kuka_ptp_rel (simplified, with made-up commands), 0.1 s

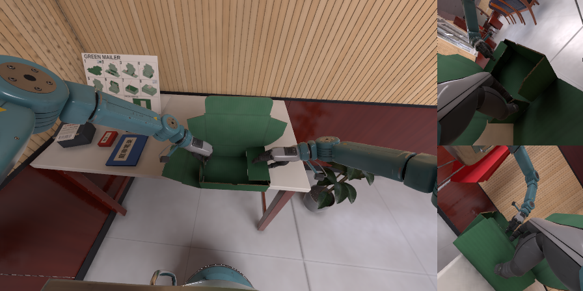R joints 75 43 -104 69 -7 52 53, 507 -146 847, 15 53 -83, -9 85 52, 40, tips 15 9 125, 15 85 125, 6 44 74. L joints 104 20 -140 82 -11 16 82, 529 82 832, 22 0 -98, 0 100 0, 0, tips 16 -40 123, 17 -52 125, 6 -45 63. Torso joints 306. Base. Head 3 49. Camera 147 4 1358, 66 3 -75, 5 -100 0

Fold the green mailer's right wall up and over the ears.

R: PTP_REL {A1 -0.63, A2 -0.62, A3 0.16, A4 -1.03, A5 0.12, A6 0.29, A7 -0.47}
R: GRIP(26.2)
L: PTP_REL {A1 -0.08, A2 -0.04, A3 0.04, A4 -0.20, A5 0.01, A6 0.14, A7 -0.02}
L: SET_thumb({thumb_x 1.0, thumb_y -1.1, thumb_z -1.0})
L: SET_index({index_x 1.0, index_y 1.1, index_z -1.0})
